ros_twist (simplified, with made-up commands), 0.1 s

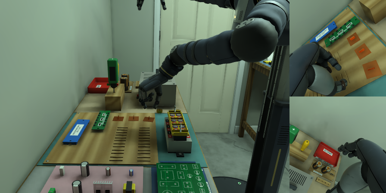R 485 -156 436, 0 0 -100, 100 0 0, 96, tips 15 -12 123, 21 106 124, 4 106 125, -13 107 122, -28 104 102. L 476 208 87, 0 0 -100, -100 -5 0, 11, tips 15 -27 124, 15 -64 126, 7 -44 74, -10 -41 66, -21 -39 59. Base. Camera 443 1026 430, 6 -93 -35, -100 -6 1

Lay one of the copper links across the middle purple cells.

right_twist: {linear: {x: 0.000, y: 0.000, z: 0.000}, angular: {x: 0.00, y: 0.00, z: 0.00}}
right_gripper: {position: 0.096}
right_thumb: {thumb_x: 0.000, thumb_y: 0.000, thumb_z: 0.000}
right_index: {index_x: 0.000, index_y: 0.000, index_z: 0.000}
right_middle: {middle_x: 0.000, middle_y: 0.000, middle_z: 0.000}
right_ring: {ring_x: 0.000, ring_y: 0.000, ring_z: 0.000}
right_little: {little_x: 0.000, little_y: 0.000, little_z: 0.000}
left_twist: {linear: {x: 0.165, y: -0.143, z: -0.061}, angular: {x: 0.00, y: 0.00, z: 0.00}}
left_gripper: {position: 0.004}
left_thumb: {thumb_x: 0.001, thumb_y: -0.077, thumb_z: -0.020}
left_index: {index_x: 0.011, index_y: 0.068, index_z: -0.021}
left_middle: {middle_x: 0.000, middle_y: 0.001, middle_z: -0.013}
left_ring: {ring_x: 0.000, ring_y: 0.000, ring_z: -0.010}
left_little: {little_x: -0.003, little_y: -0.010, little_z: -0.010}
cmd_vel: {linear: {x: 0.000, y: 0.000}, angular: {z: 0.00}}
